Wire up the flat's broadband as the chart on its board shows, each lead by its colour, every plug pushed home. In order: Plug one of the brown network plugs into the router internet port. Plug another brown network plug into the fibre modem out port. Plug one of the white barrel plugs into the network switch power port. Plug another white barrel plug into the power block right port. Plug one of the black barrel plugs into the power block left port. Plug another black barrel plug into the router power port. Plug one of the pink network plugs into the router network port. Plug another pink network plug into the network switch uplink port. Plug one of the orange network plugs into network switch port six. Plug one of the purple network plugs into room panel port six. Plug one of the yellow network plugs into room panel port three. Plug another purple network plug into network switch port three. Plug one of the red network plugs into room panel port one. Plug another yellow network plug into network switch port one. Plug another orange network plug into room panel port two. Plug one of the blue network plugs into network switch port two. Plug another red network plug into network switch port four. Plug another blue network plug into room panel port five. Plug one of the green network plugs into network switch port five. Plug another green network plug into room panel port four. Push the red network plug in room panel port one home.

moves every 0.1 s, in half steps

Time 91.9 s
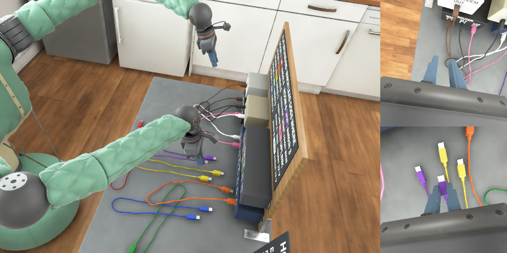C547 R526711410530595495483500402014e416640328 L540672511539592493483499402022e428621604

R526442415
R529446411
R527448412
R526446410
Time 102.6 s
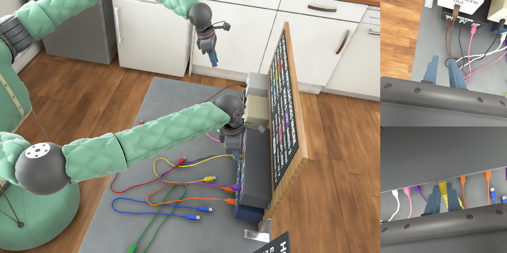C547 R555691403530595495484500401014e425636346 L540672511539592493483500402022e428621604

R515496494501500497500
R515496494
R513496495
hold
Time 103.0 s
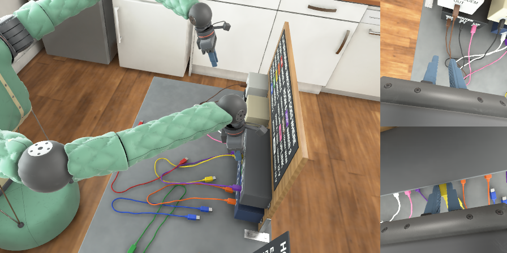C547 R556691402529596495484500401014e426637348 L540672511539592493483500402022e428622604

hold
hold
hold
R504496495
R501496497499500494510
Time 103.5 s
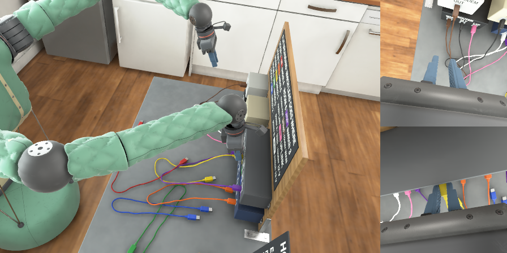C547 R556691402529596495484500401014e426637348 L540672511539592493483499402022e428622603

R501496497500500496508
R501496497
hold
R493490499
